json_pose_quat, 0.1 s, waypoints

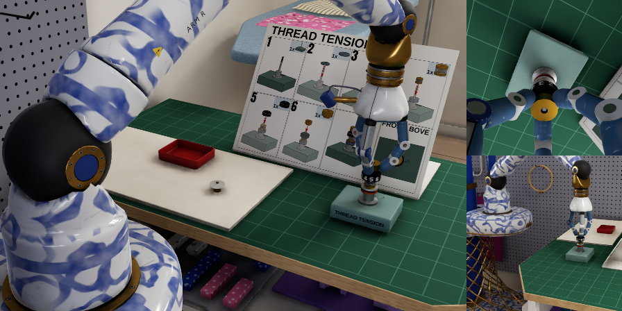R 590 -207 108, 0 0 -100, 100 -9 0, 20, tips 0 -19 147, 16 9 146, -16 8 146. Base. Camera -348 -438 551, 80 44 -42, 49 -87 2
{"arm": {"position": [0.590, -0.207, 0.108], "rotation": [0.000, 0.739, 0.673, -0.001], "gripper": 0.020, "thumb": [0.000, -0.019, 0.147], "index": [0.016, 0.009, 0.146], "middle": [-0.016, 0.008, 0.146]}, "base": [0.000, 0.000, 0.000]}

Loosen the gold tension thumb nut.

{"arm": {"position": [0.590, -0.206, 0.109], "rotation": [0.001, 0.463, 0.886, -0.001], "gripper": 0.006, "thumb": [0.000, -0.011, 0.144], "index": [0.010, 0.003, 0.143], "middle": [-0.007, 0.005, 0.142]}}
